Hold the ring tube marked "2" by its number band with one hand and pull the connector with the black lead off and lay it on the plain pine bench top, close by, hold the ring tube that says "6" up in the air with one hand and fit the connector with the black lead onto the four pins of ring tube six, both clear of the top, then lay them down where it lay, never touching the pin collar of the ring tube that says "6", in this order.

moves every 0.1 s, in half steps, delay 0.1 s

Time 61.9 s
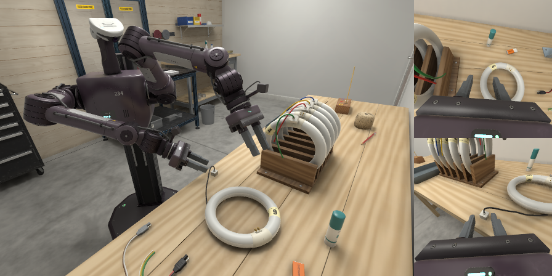C526 R495610409588547494493500400036e362552415 L535579380540580454433491426045e439509442

hold
Re494528495
Re489554491
Re486566492 Le504502495
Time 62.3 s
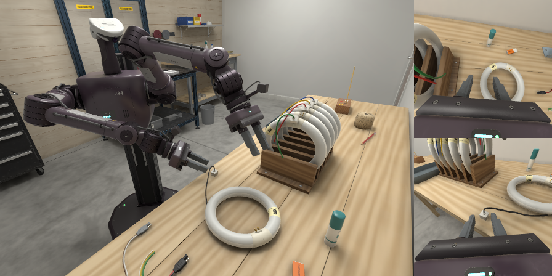C526 R495610409588547494494499400036e361554414 L535580380540580454433491426045e439509442

Re488570497
Re493566501
Re499566506
Re500568511
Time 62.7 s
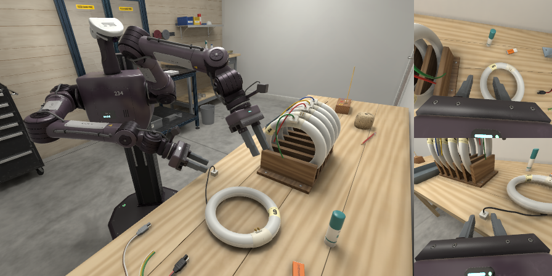C526 R495610409588547494493500400036e358568413 L535580380540580454433491426045e439509442

R497498501500502500497e502562514
R499500502501506498500e504540511
R503500503501510498500e506518507
R505500502499518497500
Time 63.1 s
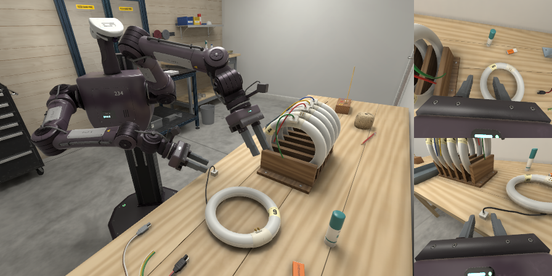C526 R495611409588547492491500400034e358581416 L535579380540580454433491426045e439509442

R509502504500526496500
R511504505500530496500
R510504502499530497500
R511504500499526497500
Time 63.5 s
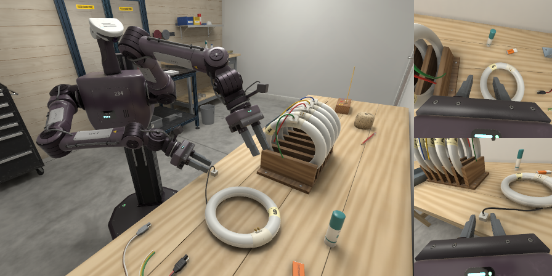C526 R497612409586545477474500403033e361584417 L535579380540580454433491426045e439509442

R510504498499522497500
R511506496499514497500
R513508495499508497500
R514506493
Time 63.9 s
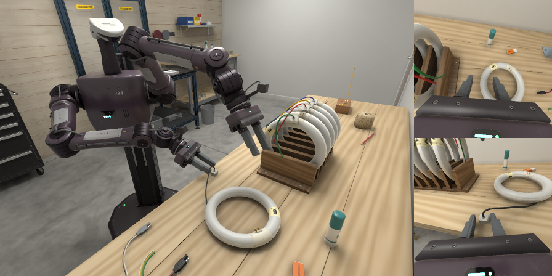C526 R500613408582543463459500409033e365585420 L535580380540580454433491426045e439509442

R511506494498504499500
R508502497
R503500497500502500500
hold
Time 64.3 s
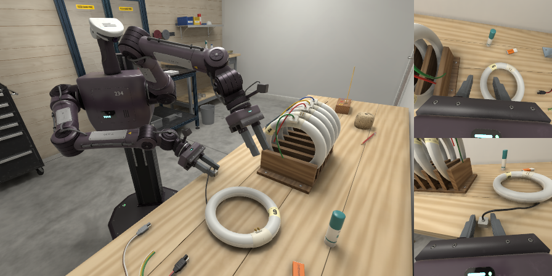C526 R503615407582542461456500410033e369585422 L535580380540580454433491426045e439509442

R499498502
R498498504500500500467
hold
R497498501
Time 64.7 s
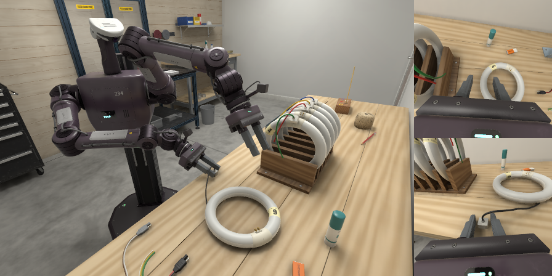C526 R503615406581543460456500410033e369585422 L535579380540580454433491426045e439509442

hold
hold
hold
R496492500
R493484501
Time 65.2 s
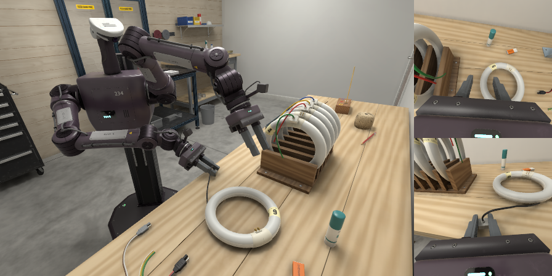C526 R503615406581543460456500410021e369585422 L535579380540580454433491426045e439509442

R488472501
R480462500
R465450495 L494498499499498502500
R452444490 L488500492501494503500
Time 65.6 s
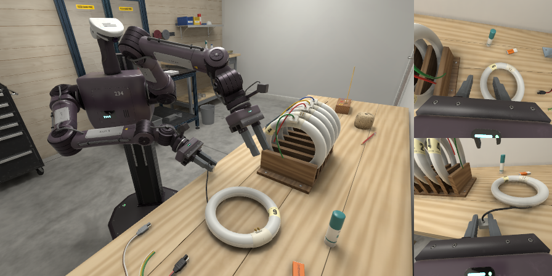C526 R500608406581543460456500410021e367584420 L535580380540580454433491426045e439509442

R439442484 L478506481502488505500
R430440480 L467510470502482510500
R425440477 L455516458500476515500
R421444476500498500500e439500484 L448518449501470518500
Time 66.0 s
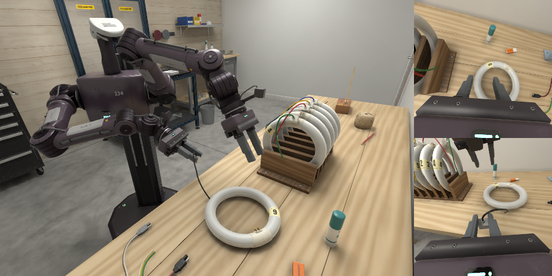C526 R489597403581543460456500410021e356582415 L531581376539582459440489421045e438510441

R417450474498498499500 L443520446503468519500
R414458473497496501500 L442522444503468519500
R411464469497494501500 L442522444501468518500
R409470468495492502500 L443520446501468518500
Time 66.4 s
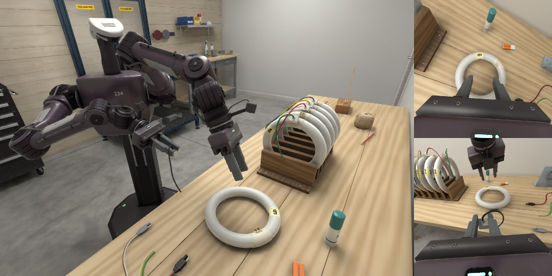C526 R471586397582542461458499409021e341581412 L519586364536588469462483409045e439512439

R407474468495492502500 L443520446502468521500
R407474468496492500500 L442520444502468521500e544536469
R407474468496492500500 L442522444501468518500e544548465
R405474467495492502500 L441522445501468518500e552556466
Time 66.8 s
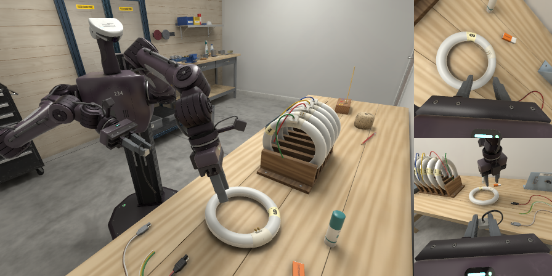C526 R448580388584541465463495407021e322580413 L506592349528594480492481402045e446517435

R405474467495492502500 L448520449502472516500e560564468
R407474468495492502500 L459518455502476510500e563578467
R409474468495492502500 L478516471503486499500e548578471
R409474468496492500500 L497514483506496487500e525566478
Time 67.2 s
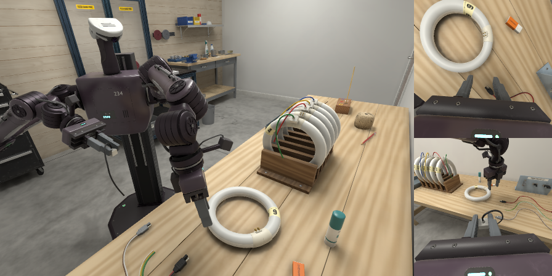C526 R428574381585541468469491405021e305578417 L496597338523596487514484402045e457530428

R416476472496494500500 L511512494508504477500e503548484
R430480475497494501500 L521512503509510471500e484536486
R450486484497496501500 L526510505508514466500e473530488
R469490491 L528510506509514465500
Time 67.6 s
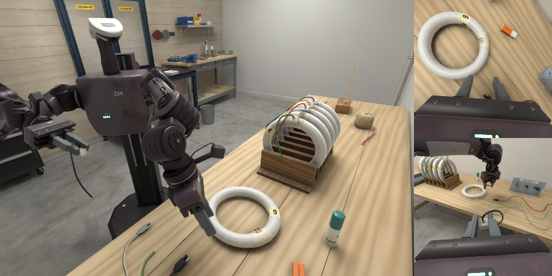C526 R411570374587540471473488404021e292576424 L499600336540591492507488401045e457539424

R486494496 L530510507511514465500
R497498501500498500500 L531510505510514467500
L531510505510514467500
L530508507509514465500
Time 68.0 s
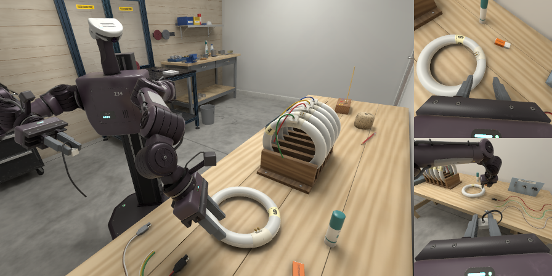C526 R408569373587540471474487404021e290575426 L506602336561579493494496400045e449545422

L528508506509514465500
L527506503508514466500
L529506504510514467500
L528506506510512467500
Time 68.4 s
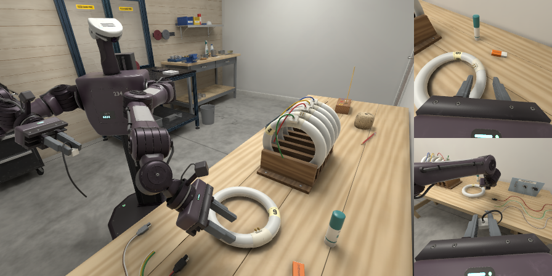C526 R408569373587540471474487404021e290575426 L512604336579561490483506402045e439554421

L524506504509512469500
L521506503508512473500
L514502502504508480500
L509500504503504488500
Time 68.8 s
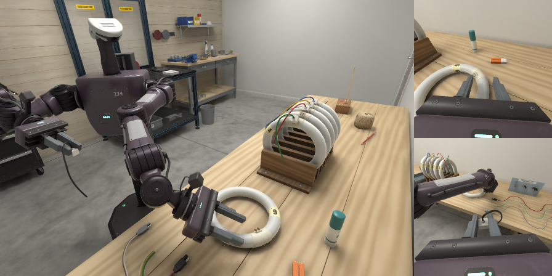C526 R408569373587540472474487404021e290575425 L517606336589544487477517404045e433565422

L505498504501502494500
hold
hold
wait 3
R504498502 L504500506
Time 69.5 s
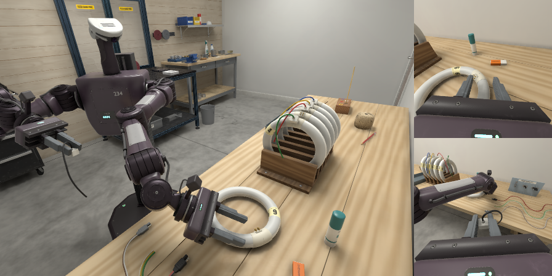C526 R408569373587540472474487404021e290575425 L518606336590540486477518405045e431568422

hold
hold
R501500503
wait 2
Le522506495
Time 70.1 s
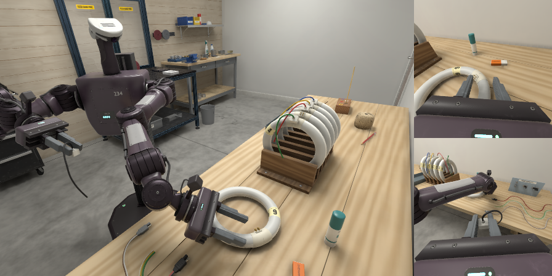C526 R408569373587540472474487404021e290575425 L518606336590540486477518404045e431568422

L501498503e535510496
Le539510496
Le539506496
Le542500495
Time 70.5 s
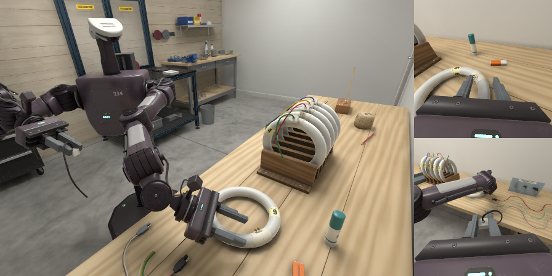C526 R408569373587540471474487404021e290575425 L518606336590540486477518405045e435570422

Le542494495
R501498503 L500502509e529498500
L500506509500502500500e513508501
L500514509500504500500
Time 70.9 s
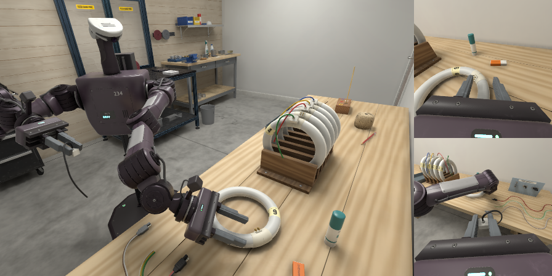C526 R409569373587540471474487404021e290575425 L518606336590540486477518404045e441571421

L499520508500504500500
L499524508
L499524506
L500520504
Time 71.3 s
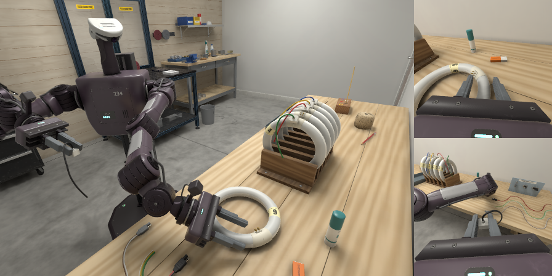C526 R408569373587540472474487404021e290575425 L518611336590540484475519405045e439576422

L499514506
L501508507
L499504506
L499502506
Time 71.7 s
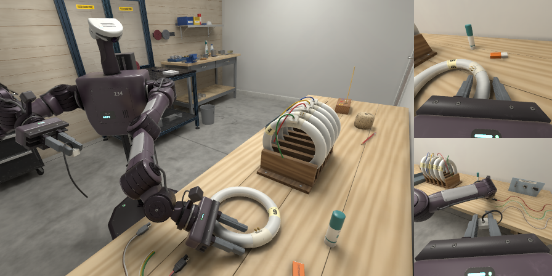C526 R409569373587540472474487404021e290575425 L518614336590540484475519405045e440577422

hold
hold
L501498507500502500460
L501498507500502500460
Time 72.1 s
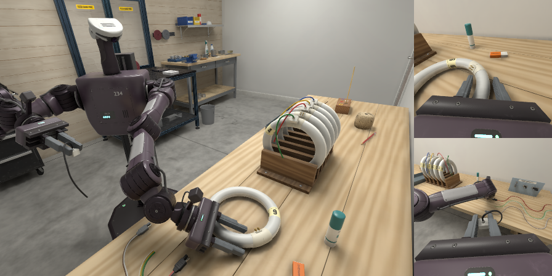C526 R409569373587540472474487404021e290575425 L518615336590540484474519405045e440577422

L499498506500500500460
hold
hold
L501498507500500500464
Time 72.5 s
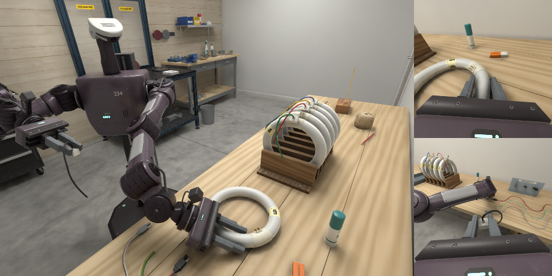C526 R408569373587540471474487404021e290575425 L518615336590540483474519405032e439577422

hold
hold
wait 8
L500492509
L501484507
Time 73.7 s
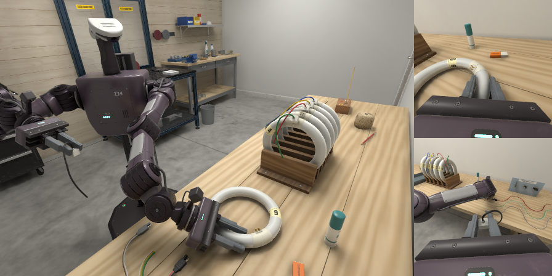C526 R409569373587540472474487404021e290575425 L518615336590540483474519405031e439577422

L500472504502500496500
L501458503501502494500
L503448497503504488500
L503442493504508482500
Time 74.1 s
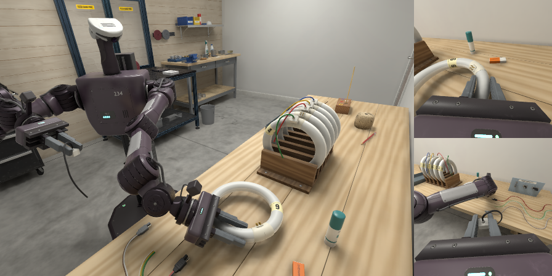C526 R409569373587540472474487404021e290575425 L518609336591538483474519405031e438577422

L505438485502510475500
L504438480505512469500
L505436478504514467500
L505438478504514467500
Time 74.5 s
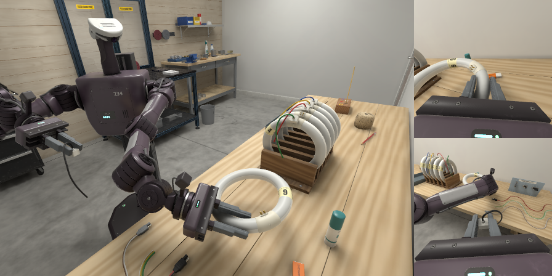C526 R408569373587540471474487404021e290575425 L519596332595522477471527408031e437578423

L503436477504514467500
L504436476504514467500
R502494501497500501500 L504436476504514467500
R507488499496496500500 L503436479504514467500
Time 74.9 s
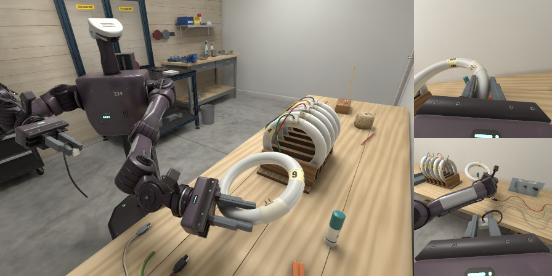C526 R408569373587540471474487404021e290575425 L520581325594497466470539413031e438583424

R514476493491492500500 L496440485505516469500
R518466488487490499500 L484446493506516472500e514544517
R524456485485486500500 L462452507511518476500
R528450482480484500500 L444460523514522478500
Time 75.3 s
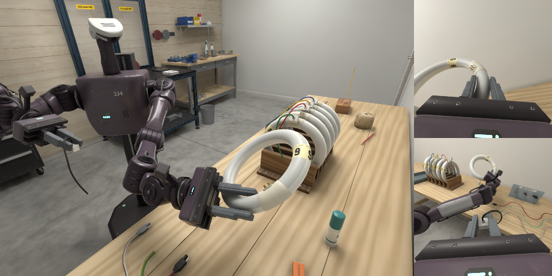C526 R412563371589538474481480404021e293573423 L517569321586478454469549419031e440591427

R528446482478482499500 L424464534517524481500
R527446484481482498500 L413468542518524484500
R528446482481484498500 L411468548517526486500e503566556
R529448480478484499500 L413470549520526485500e531560553
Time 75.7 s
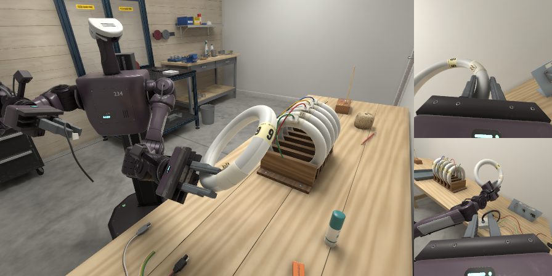C526 R417553367592535481492468406021e301566417 L503563327575476438463562431031e435609438

R530448481480482500500 L413474547520524485500e525546546
R530448483480482500500 L412474546519524487500e505532537
R528448482480484500500 L411472548519524487500e494524532
R528448482480484500500 L411470548519526487500e489518526
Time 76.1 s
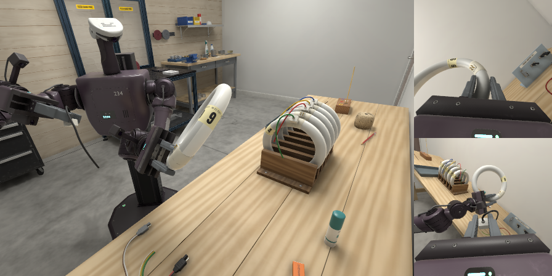C526 R424542362594533488505454411021e310557414 L482557337558479421459576450031e439621450

R527448484480484500500 L411472548519526487500e487512518
R529452484481484498500 L413474547519524487500e491506509
R532460486481484498500 L422476542519522487500e514500498
R538472488485486500500 L435478537516518489500e521494487
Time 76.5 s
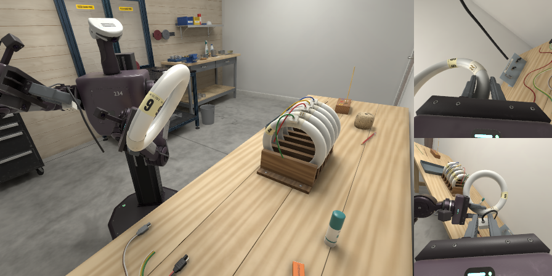C526 R431530357595531497517440422021e321545412 L460552349537488408460587473031e436624455

R546488494487490499500 L456482526510512493500e510492487
R550502500489494500500 L473488516506508496500
R549510502494496499500 L488492508503504497500
R547512503496496500500
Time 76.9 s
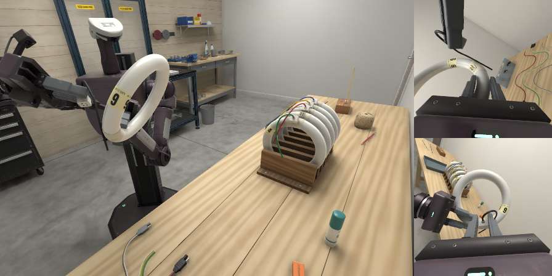C526 R440528355595531501522434429021e332538413 L451549353528493404462591483031e439623453

R541512505
R534510506498500499500 L501498503
R526508505
R520506504
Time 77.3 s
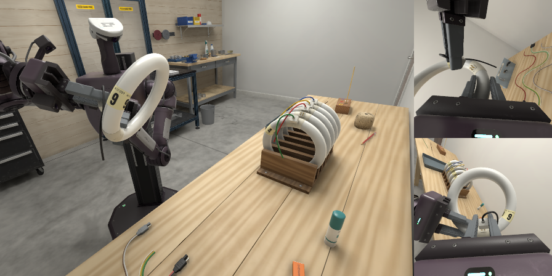C526 R450531356595531502523432430021e340538413 L451549354528494404462591483031e439623453

R514504504
R509504504
hold
hold
